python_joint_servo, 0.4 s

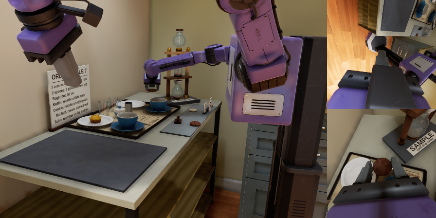R joints 78 73 87 75 -114 -88 -60, 530 -690 124, 13 -73 -67, -98 -18 0, 54. L joints 161 47 -4 66 31 -125 11, 458 481 368, -7 -53 -85, -22 -82 53, 0. Torso joints 737. Base. Camera 201 1000 464, 15 -95 -26, -99 -16 2
right.servo_j([1.368, 1.282, 1.515, 1.304, -1.985, -1.528, -1.039])
right.gripper.move(0.054)
left.servo_j([2.805, 0.812, -0.073, 1.151, 0.541, -2.173, 0.191])
left.gripper.move(0.000)
torso.move(0.737)
base.move(0.000, 0.000, 0.000)

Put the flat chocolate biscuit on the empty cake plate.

right.servo_j([1.319, 1.114, 1.553, 1.053, -2.100, -1.090, -1.503])
right.gripper.move(0.053)
left.servo_j([2.806, 0.813, -0.073, 1.153, 0.538, -2.169, 0.189])
torso.move(0.738)
